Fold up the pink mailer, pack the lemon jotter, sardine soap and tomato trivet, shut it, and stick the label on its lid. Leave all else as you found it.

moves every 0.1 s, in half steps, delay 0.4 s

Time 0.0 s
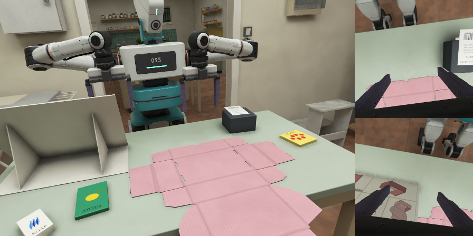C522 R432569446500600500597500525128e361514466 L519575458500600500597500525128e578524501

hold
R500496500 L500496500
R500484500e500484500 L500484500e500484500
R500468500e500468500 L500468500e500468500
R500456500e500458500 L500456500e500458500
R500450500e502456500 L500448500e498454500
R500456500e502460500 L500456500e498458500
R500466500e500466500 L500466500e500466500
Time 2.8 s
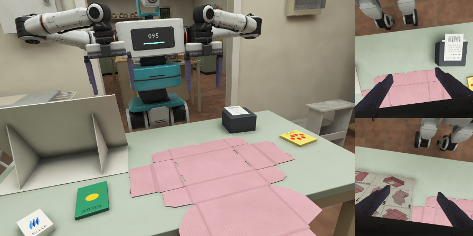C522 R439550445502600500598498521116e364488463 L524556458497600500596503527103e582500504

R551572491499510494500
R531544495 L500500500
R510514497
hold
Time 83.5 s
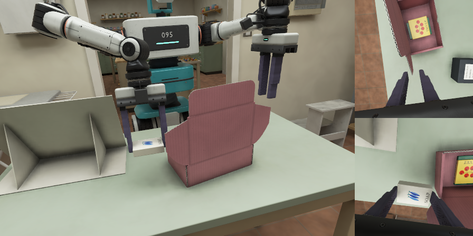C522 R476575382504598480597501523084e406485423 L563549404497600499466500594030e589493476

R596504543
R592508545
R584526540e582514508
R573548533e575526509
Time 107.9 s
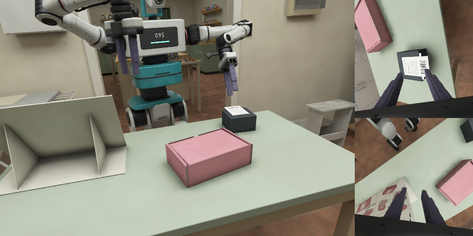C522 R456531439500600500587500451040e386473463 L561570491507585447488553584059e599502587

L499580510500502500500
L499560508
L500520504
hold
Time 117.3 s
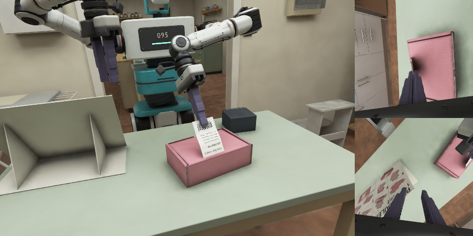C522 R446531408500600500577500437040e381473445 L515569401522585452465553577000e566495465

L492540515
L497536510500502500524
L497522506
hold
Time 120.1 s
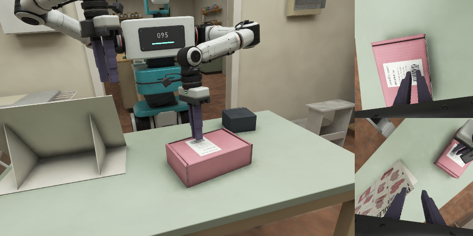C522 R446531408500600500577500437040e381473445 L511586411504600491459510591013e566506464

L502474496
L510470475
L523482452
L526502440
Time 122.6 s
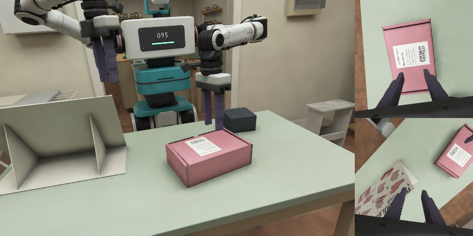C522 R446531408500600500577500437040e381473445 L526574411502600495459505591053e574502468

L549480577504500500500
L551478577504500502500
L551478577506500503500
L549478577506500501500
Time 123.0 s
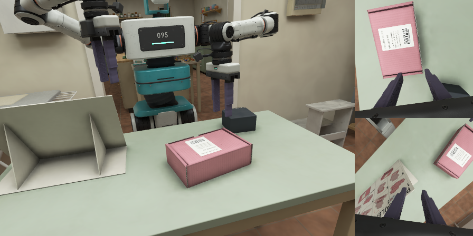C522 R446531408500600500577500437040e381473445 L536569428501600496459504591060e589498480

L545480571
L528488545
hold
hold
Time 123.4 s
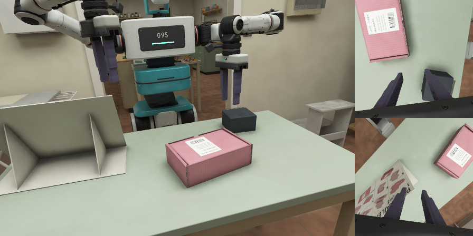C522 R446531408500600500577500437040e381473445 L547564445500600498459502591060e601497495

hold
L502500500502500500500
hold
L500500500
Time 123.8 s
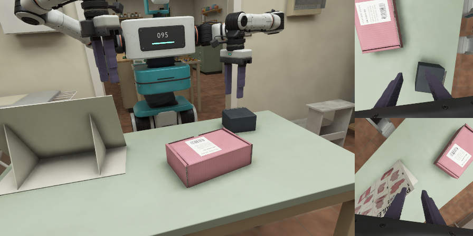C522 R446531408500600500577500437040e381473445 L552562453500600499459501591060e606497505

hold
hold
hold
hold
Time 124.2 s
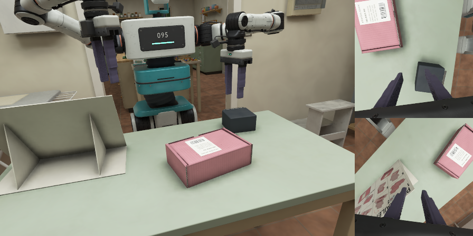C522 R446531408500600500577500437040e381473445 L552562453500600500459500591060e606497505

hold
hold
hold
hold
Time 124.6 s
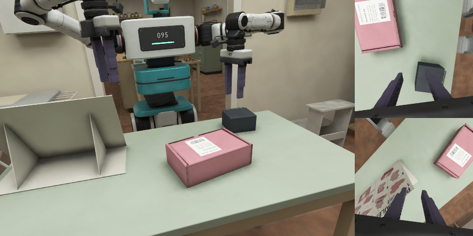C522 R446531408500600500577500437040e381473445 L552562453500600500459500591060e606497505

hold
hold
hold
hold
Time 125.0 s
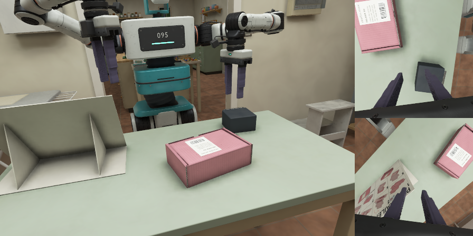C522 R446531408500600500577500437040e381473445 L552562453500600500459500591060e606497505

done
